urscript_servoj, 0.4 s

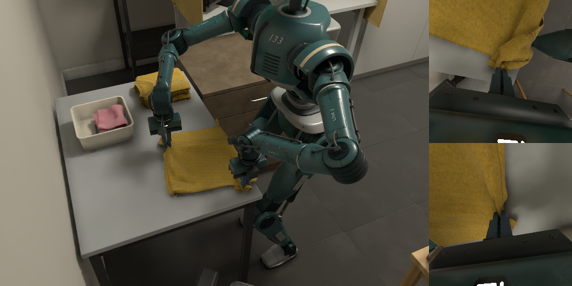R joints 69 19 -88 85 71 -85 -16, 464 -49 33, 0 -1 -100, 99 -13 0, 4. L joints 81 68 -115 134 65 -64 -19, 284 232 35, 0 -9 -100, -100 0 0, 3. Torso joints 391. Base. Camera 694 967 988, -28 -68 -68, -92 38 0
servoj([1.2047, 0.3376, -1.5296, 1.4891, 1.2327, -1.4753, -0.2781]) # right
rq_move(247) # right
servoj([1.4184, 1.1819, -2.0106, 2.3354, 1.1386, -1.1226, -0.3348]) # left
rq_move(249) # left
set_torso([0.391])
set_base([0.000, 0.000, 0.0000])

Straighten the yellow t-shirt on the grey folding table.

servoj([1.2370, 0.2763, -1.5043, 1.3304, 1.2649, -1.4782, -0.4228]) # right
rq_move(249) # right
servoj([1.4332, 1.1265, -1.9797, 2.2436, 1.2040, -1.1378, -0.3829]) # left
rq_move(255) # left
